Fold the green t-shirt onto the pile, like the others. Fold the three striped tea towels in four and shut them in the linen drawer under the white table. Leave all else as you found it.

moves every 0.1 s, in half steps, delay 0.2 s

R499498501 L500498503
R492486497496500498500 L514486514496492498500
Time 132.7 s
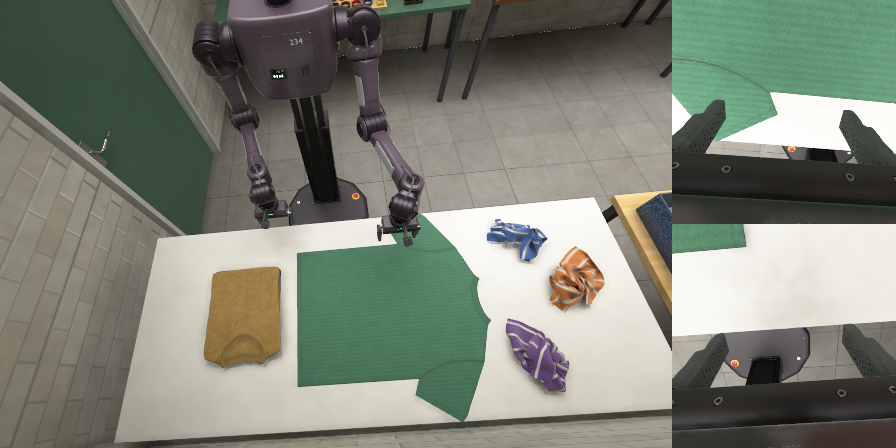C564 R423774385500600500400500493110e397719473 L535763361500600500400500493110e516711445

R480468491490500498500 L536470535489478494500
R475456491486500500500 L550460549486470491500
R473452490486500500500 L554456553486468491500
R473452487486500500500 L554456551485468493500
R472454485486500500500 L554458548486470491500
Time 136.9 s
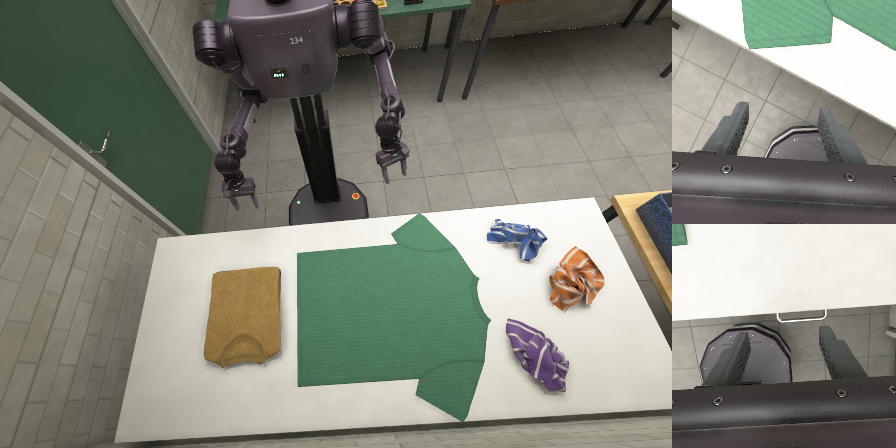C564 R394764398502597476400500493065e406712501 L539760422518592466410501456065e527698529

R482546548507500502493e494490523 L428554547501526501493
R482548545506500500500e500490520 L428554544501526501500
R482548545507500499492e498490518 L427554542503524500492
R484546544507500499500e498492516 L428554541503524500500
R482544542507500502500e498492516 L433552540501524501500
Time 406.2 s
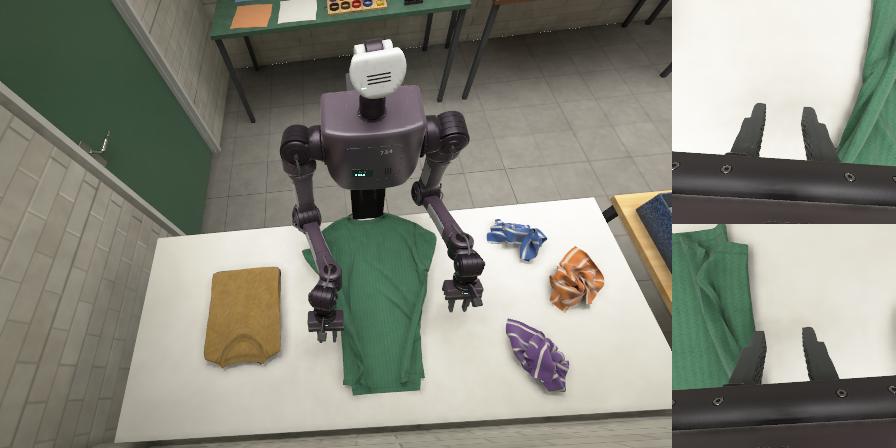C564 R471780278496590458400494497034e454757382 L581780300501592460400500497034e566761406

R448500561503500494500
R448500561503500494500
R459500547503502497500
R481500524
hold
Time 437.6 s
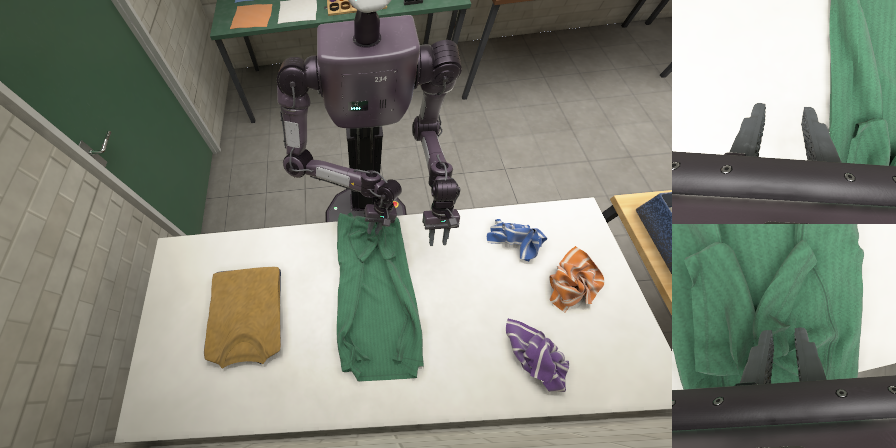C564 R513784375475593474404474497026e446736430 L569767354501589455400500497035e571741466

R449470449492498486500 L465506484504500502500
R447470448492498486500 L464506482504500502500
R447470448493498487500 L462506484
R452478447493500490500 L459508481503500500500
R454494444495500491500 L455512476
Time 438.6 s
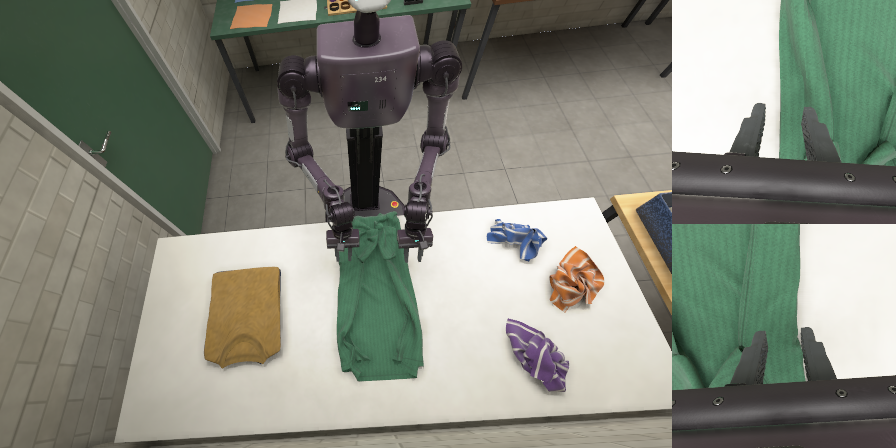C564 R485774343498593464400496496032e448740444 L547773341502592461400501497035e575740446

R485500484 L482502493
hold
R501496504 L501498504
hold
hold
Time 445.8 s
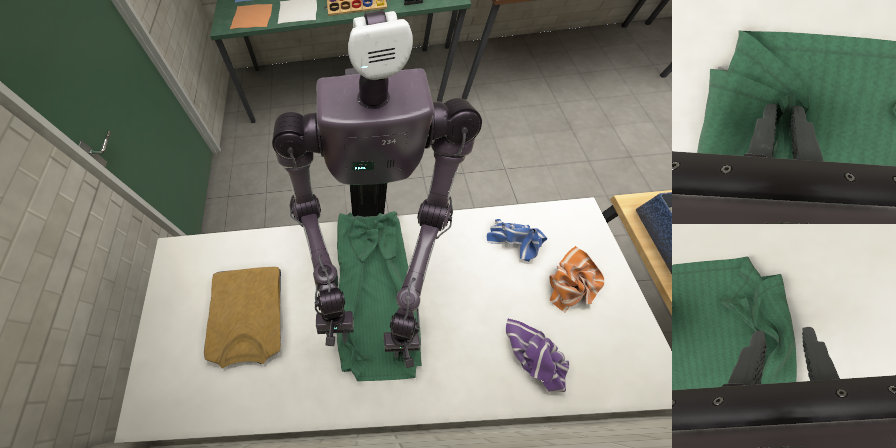C564 R481775276502593463400500496035e456740383 L533803266501595469400500497013e563733367

L500500503
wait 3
L501500501500500500496
hold
hold
L500500503500500500497
hold
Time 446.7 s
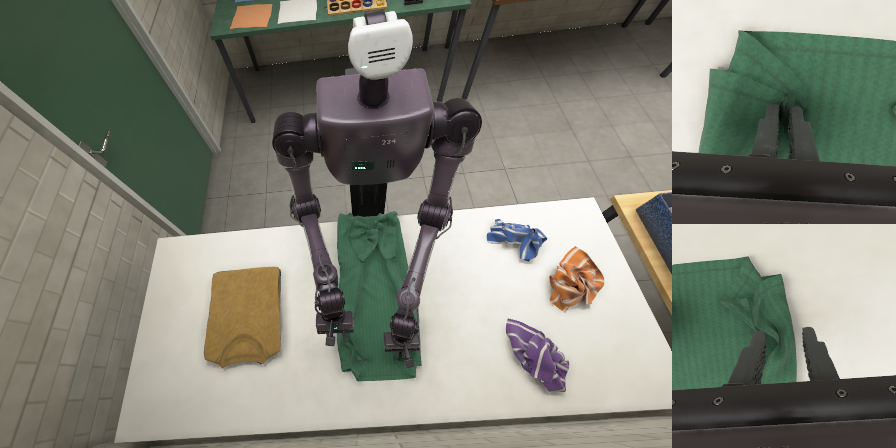C564 R481775276502593463400500496035e456740383 L533803266501595469400500497006e563732367

hold
L501500501500500500497
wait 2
L495476489496500501500
L488456470491500503500
L473466446487500501500
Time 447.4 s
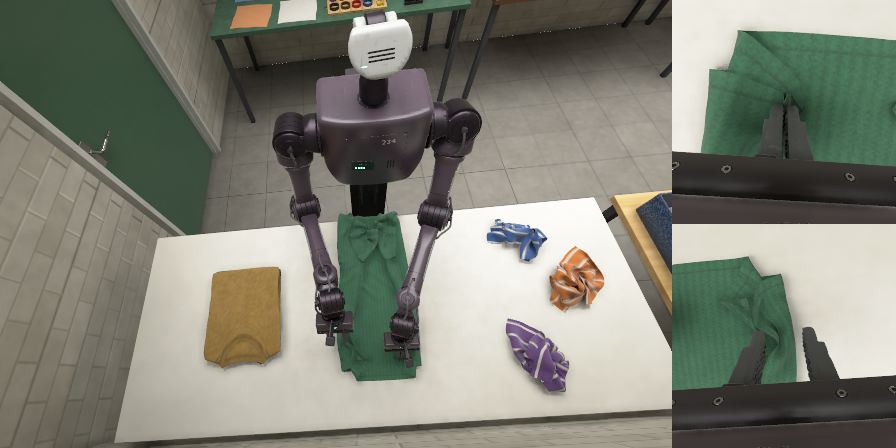C564 R481775276502593463400500496035e456740383 L533803266501595469400501497003e563732367

L463492433483500500500
L473510451
L488520481496500498523
L496512498
L501502504499500501500
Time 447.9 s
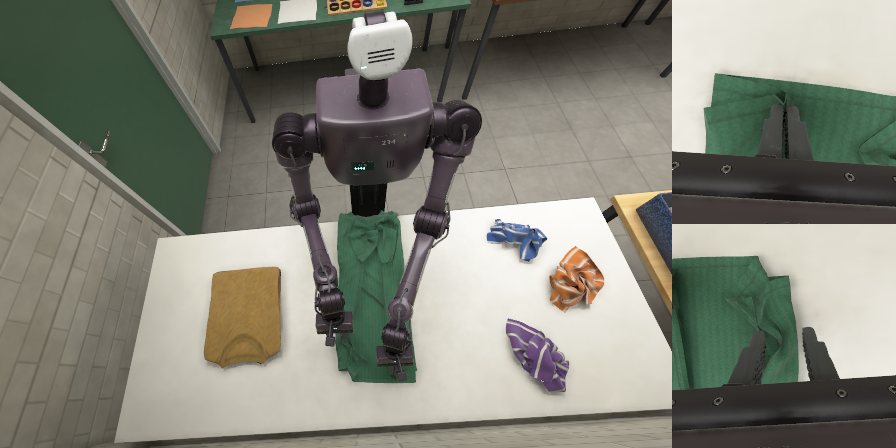C564 R481775275502593463400500496035e456740383 L526800253501592460400500497003e558725357

hold
hold
L501498501
hold
hold
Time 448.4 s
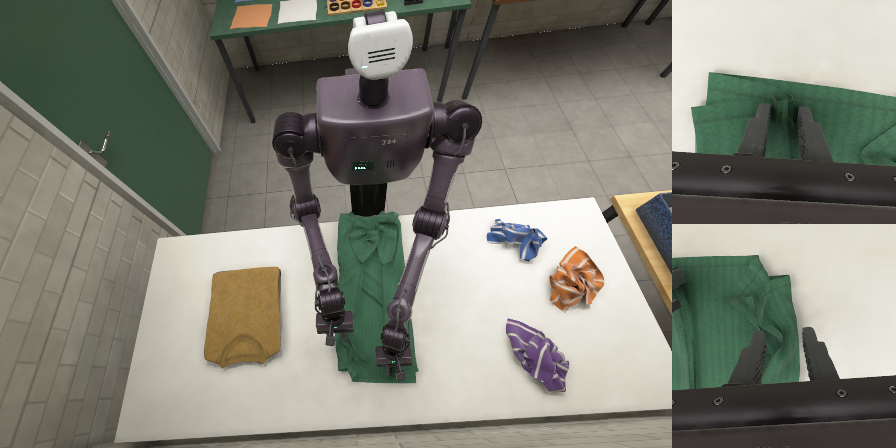C564 R481775276502593463400500496035e456740383 L525801253501591459400500497026e557724356

L503492506
L508472511
L514450517
L515440519
R504500502500500500497 L519442520500500500503
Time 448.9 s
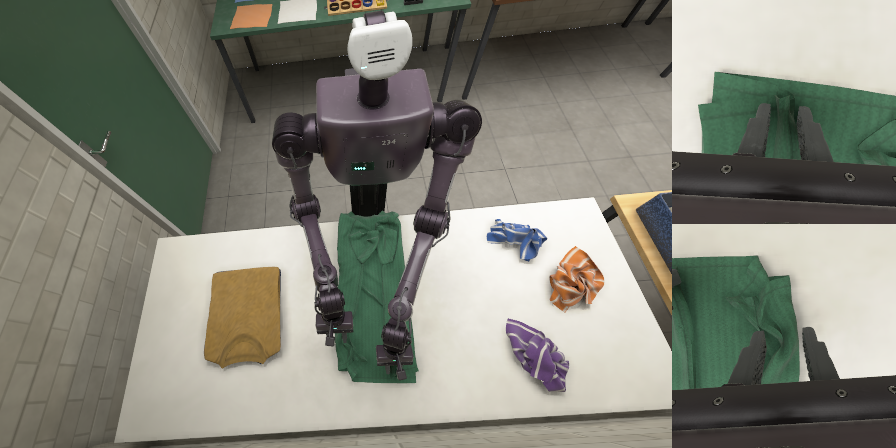C564 R481775276502593463400500496035e456740383 L526799253501591459400500497026e558726358

R517510495503500500500 L539454526503500500500
R533520488 L560466531
R540526484503500500500 L570472533504500499500
R540526484504502502500 L571472534506500500500
R540524487504502502500 L570472533506500500500
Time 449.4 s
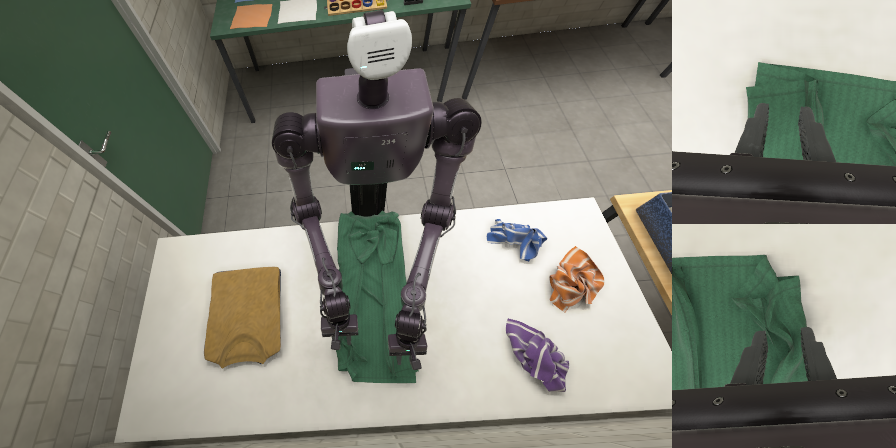C564 R485778274502593464400500496032e457739380 L535785260501592460400500497029e566733367

R538526488504500499497 L570472535506500500504
R537526487504500499500 L570470535
R537528487503500500500 L562474532503500500500
R533542485 L538484519
R527556485 L513494507
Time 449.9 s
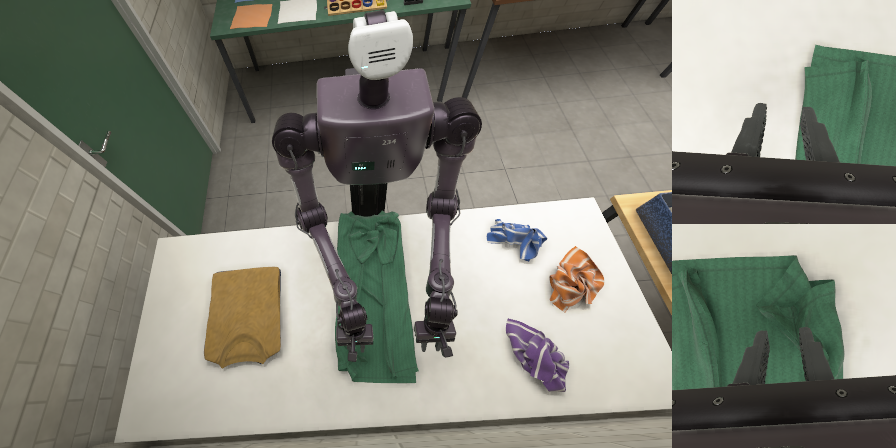C564 R497786269501595469400500497029e462736372 L556776270500593464400499497033e571737378

R514548492 L500500503501500499500
R503534500 L499500501
R498528504
R498526504
R499516501
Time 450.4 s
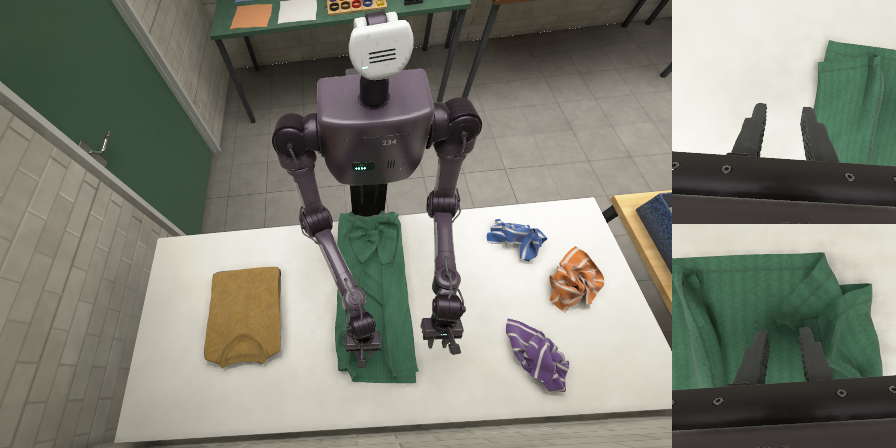C564 R502798266501595469400500497029e467734367 L560775271500594466400500498033e572738380

R499504501
hold
L499498501
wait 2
L497498503
L496498501
hold
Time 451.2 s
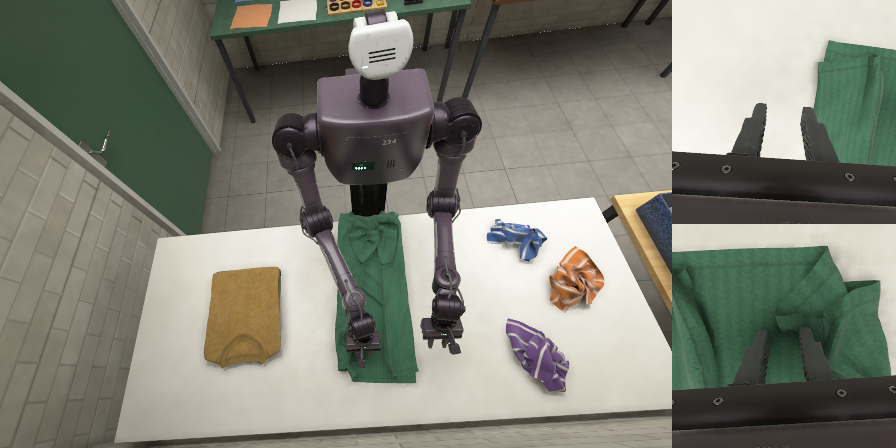C564 R502802266501595469400500497029e467734366 L560775271501594465400500498033e572738379

hold
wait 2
R499500501
R499502501
hold
R500500503
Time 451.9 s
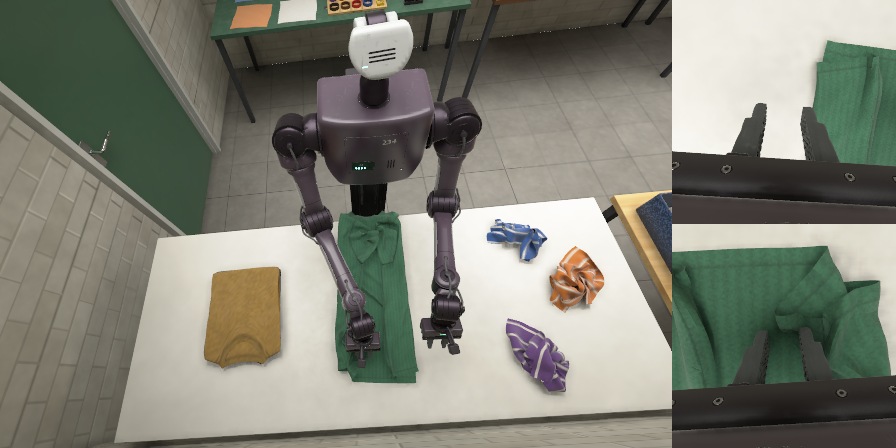C564 R501802266501595469400500497029e467734366 L559775271501594465400500498033e572738379

hold
R500500503
R500502503
hold
R499500501
R499500501500500500493
hold
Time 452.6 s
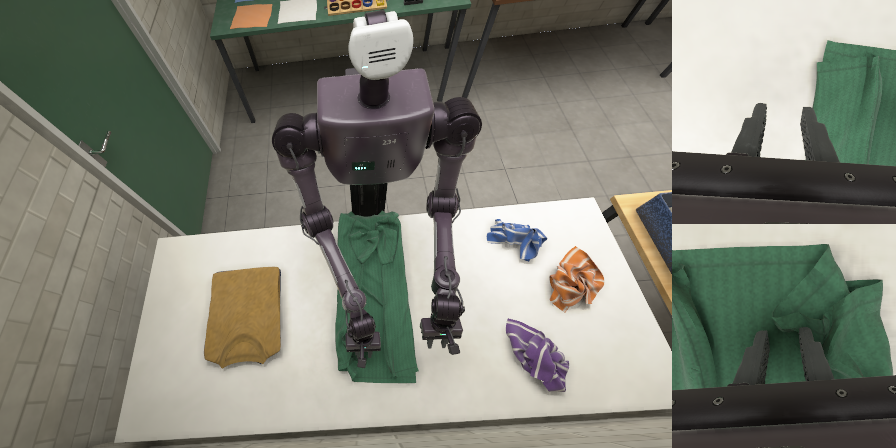C564 R501803266501595469400500497029e467734366 L559775271501594465400500498033e572738379

hold
hold
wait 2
R500500503500500500492
hold
R499502501500500500497
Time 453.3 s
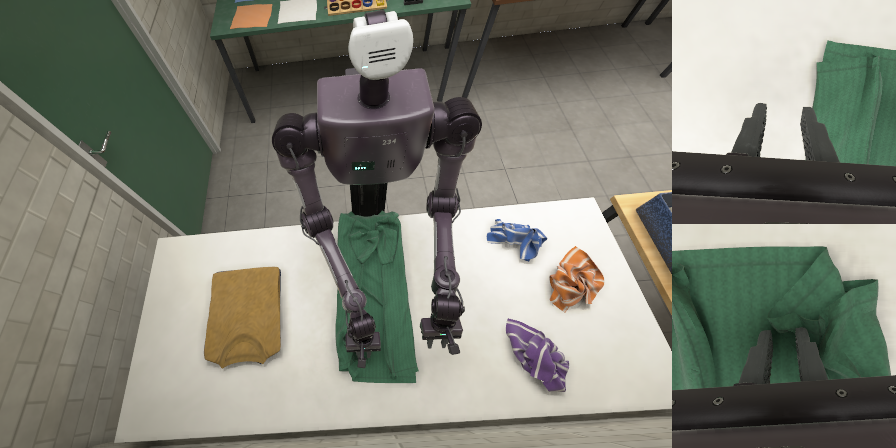C564 R501803266501595469400500497022e467734366 L559775271501594465400500498033e572738379

hold
R500500503
hold
hold
hold
R499500501500500497496
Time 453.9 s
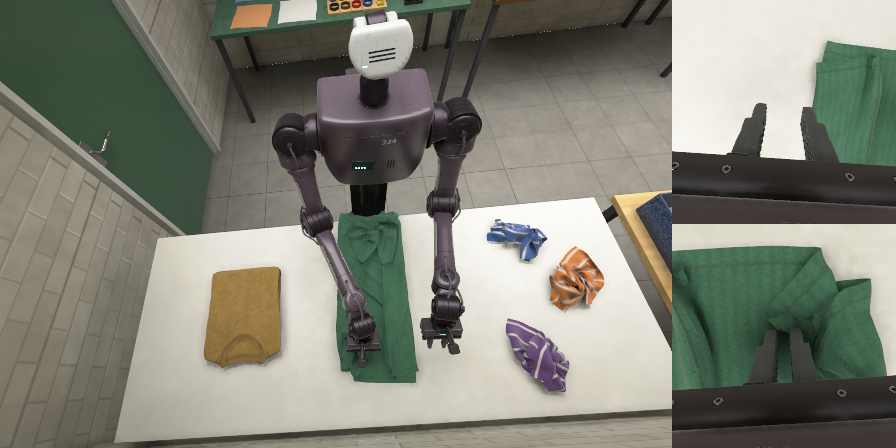C564 R501803266500595469400499497011e467734366 L559775271501594465400500497033e572738379

hold
R500502503500500500496
hold
hold
R499500501500500500497
hold
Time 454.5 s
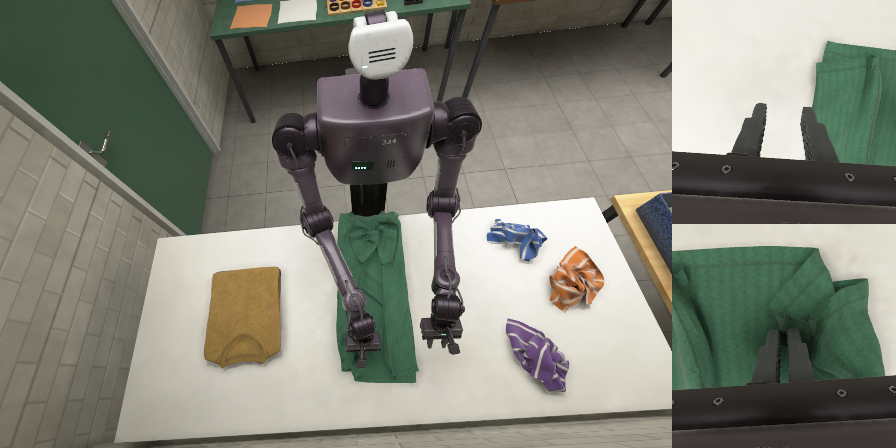C564 R501803266501595469400500497004e467734366 L559775271501594465400500498033e572738379

hold
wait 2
R506478492496500498500
R513458479492500497500
R523466467490500498500
R531488460492500500500
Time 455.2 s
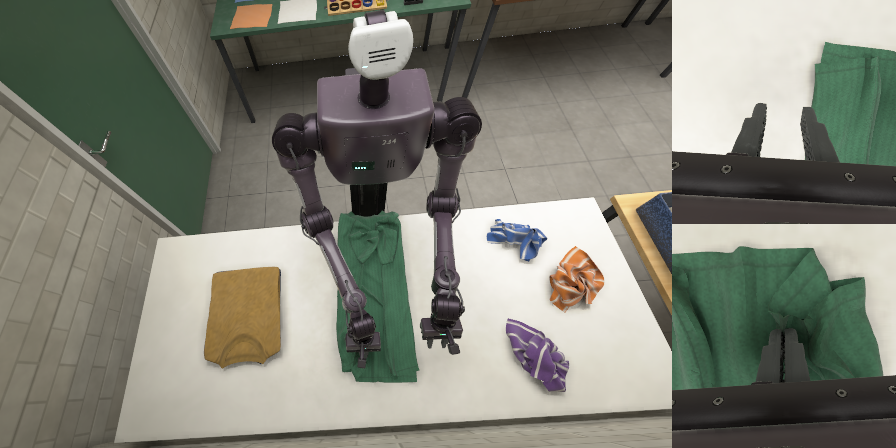C564 R502802265501595468400500497002e467734366 L559775271501594465400500497033e572738379

R535498458492500500500
R533502460490500498500
R523510475
R511518492497500500524
R504512502
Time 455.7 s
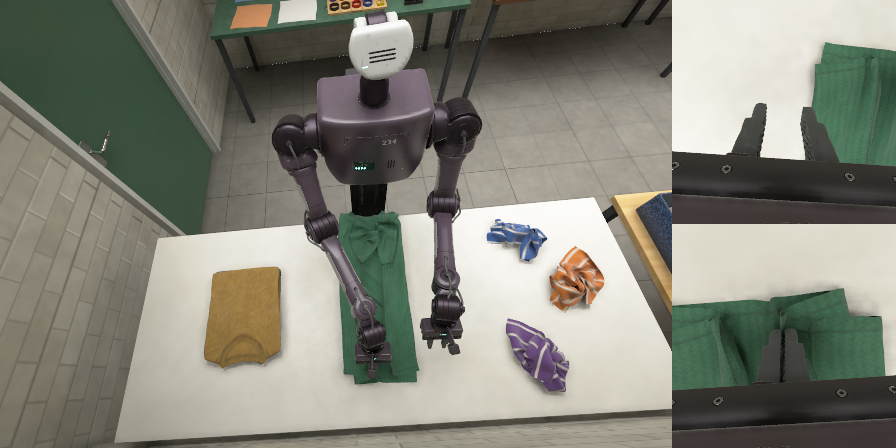C564 R510798254502592460400501497002e473727357 L559775271501594465400500497033e572738379

hold
hold
hold
hold
R497494503
